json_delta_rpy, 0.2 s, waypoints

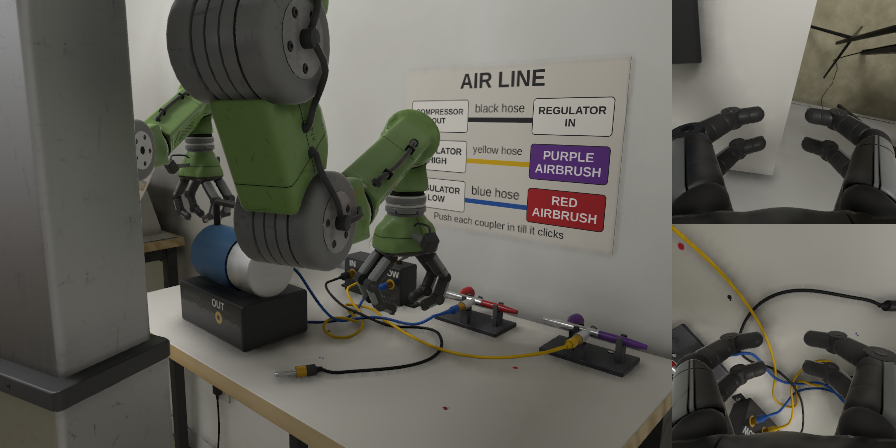R 358 -189 67, 1 1 -100, -75 66 0, 40, tips 18 -28 131, 18 28 131, -18 28 131, -18 -28 131. L 487 321 135, 0 0 -100, 11 99 0, 40, tips 19 28 130, 18 -28 131, -18 -28 131, -18 28 131. Base. Camera -398 -492 362, 86 47 -20, 48 -88 0

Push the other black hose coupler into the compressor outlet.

{"right": {"position": {"x": -5.6, "y": -4.6, "z": -1.5}, "rotation": {"roll": -0.7, "pitch": 0.3, "yaw": 2.5}, "grip": 0.31, "thumb": {"thumb_x": 0.0, "thumb_y": 0.7, "thumb_z": 0.0}, "index": {"index_x": 0.0, "index_y": -0.3, "index_z": -0.1}, "middle": {"middle_x": 0.0, "middle_y": -0.3, "middle_z": -0.1}, "ring": {"ring_x": 0.0, "ring_y": -0.1, "ring_z": -0.1}}, "left": {"position": {"x": 0.5, "y": 0.1, "z": -0.3}, "thumb": {"thumb_x": 0.0, "thumb_y": 0.4, "thumb_z": 0.5}, "index": {"index_x": 0.0, "index_y": 0.3, "index_z": -0.1}, "middle": {"middle_x": 0.0, "middle_y": -0.5, "middle_z": -0.1}, "ring": {"ring_x": 0.0, "ring_y": 0.1, "ring_z": -0.1}}}
